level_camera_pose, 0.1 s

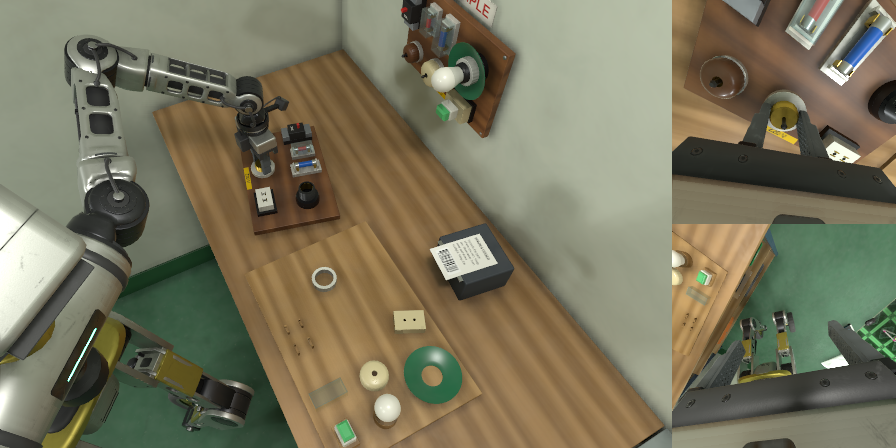R -153 603 -13, 0 100 0, -22 0 -98, 110. L -188 886 795, 0 100 1, 55 0 -84, 35. Base. Camera 933, -1 82 57, 100 1 0
R462651247500600500478500402110 L453722449500600501555500416035 B500500500

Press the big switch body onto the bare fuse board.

R462650247500600500478500402110 L453723449500600500568499426031
